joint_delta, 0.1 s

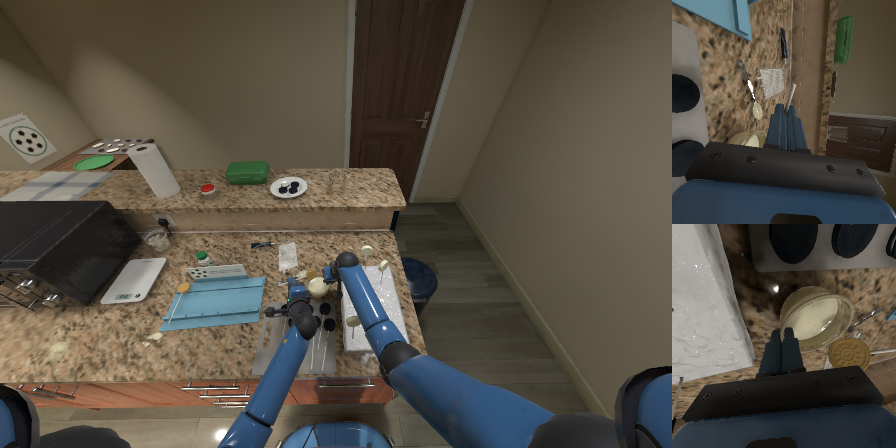R joints -20 25 69 10 -72 8, 619 15 972, 29 27 -92, -22 95 22, 5. L joints -24 -5 99 -58 -50 -42, 569 155 1046, 88 32 -36, 43 -16 89, 3. Torso joints 845. Base. Camera 113 -2 1775, 72 -1 -69, -2 -100 0

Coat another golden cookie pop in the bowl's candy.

R498501503495495503495 L500500500500500501503 B500500500
